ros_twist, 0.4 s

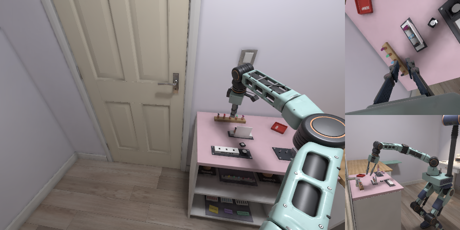R 706 -183 128, 30 -19 -93, -82 44 -35, 25. Base. Camera 8 140 583, 82 5 -57, 6 -100 0

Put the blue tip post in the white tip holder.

twist: {linear: {x: 0.074, y: -0.022, z: -0.011}, angular: {x: 0.46, y: -0.34, z: -0.87}}
gripper: {position: 0.025}
cmd_vel: {linear: {x: 0.000, y: 0.000}, angular: {z: 0.000}}
